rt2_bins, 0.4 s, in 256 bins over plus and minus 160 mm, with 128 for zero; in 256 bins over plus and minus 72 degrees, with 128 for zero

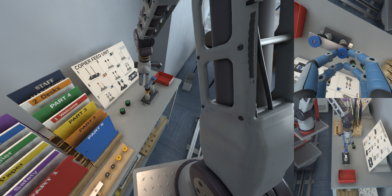R 816 109 153, 1 1 -100, -97 25 -1, 24, tips 18 -20 147, 18 19 147, -18 7 143, -18 -7 143. Head -9 47. Camera 307 177 574, 67 -11 -73, -16 -99 0

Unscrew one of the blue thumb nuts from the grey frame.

0 128 128 128 128 128 129 188 128 123 128 128 134 128 128 136 130 128 120 130 128 128
